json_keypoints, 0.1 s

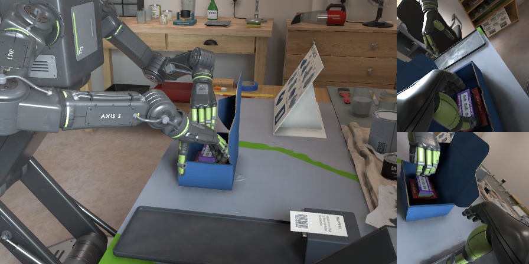R 454 -237 862, 4 17 -98, 73 67 15, 92, tips 15 -6 125, 21 101 126, 4 101 125, -12 101 122, -28 100 105. L 416 28 842, 1 -5 -100, -14 99 -5, 61, tips 15 -9 125, 21 -85 125, 4 -85 125, -13 -85 122, -28 -88 110. Base. Camera 567 -1153 1324, -12 92 -38, 99 13 0
{"right": {"points": [449.2, -257.9, 979.9, 413.8, -274.4, 853.5, 495.0, -199.6, 870.3], "thumb": [14.7, -6.0, 124.7], "index": [21.0, 100.7, 125.8], "middle": [4.0, 100.6, 125.3], "ring": [-12.3, 100.6, 121.5], "little": [-27.8, 100.1, 104.5]}, "left": {"points": [414.9, 34.7, 961.4, 410.4, 68.6, 839.5, 421.4, -11.7, 843.7], "thumb": [15.1, -8.6, 124.6], "index": [21.0, -84.7, 125.0], "middle": [4.1, -84.7, 125.2], "ring": [-12.8, -85.1, 121.6], "little": [-27.7, -87.6, 109.6]}, "base": [0.0, 0.0, 0.000]}

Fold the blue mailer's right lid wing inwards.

{"right": {"points": [467.7, -261.4, 979.7, 428.6, -270.3, 855.1, 505.4, -200.9, 869.9], "thumb": [14.7, 0.0, 125.7], "index": [21.0, 98.7, 126.8], "middle": [4.0, 98.7, 125.3], "ring": [-12.8, 98.2, 121.6], "little": [-27.8, 98.3, 105.0]}, "left": {"points": [438.8, 17.7, 937.4, 436.8, 57.6, 817.2, 440.8, -23.9, 817.7], "thumb": [15.1, -7.8, 124.6], "index": [21.0, -85.1, 125.0], "middle": [4.1, -84.5, 125.3], "ring": [-12.8, -85.5, 121.6], "little": [-27.7, -87.0, 109.7]}, "base": [-0.1, 0.0, 0.000]}
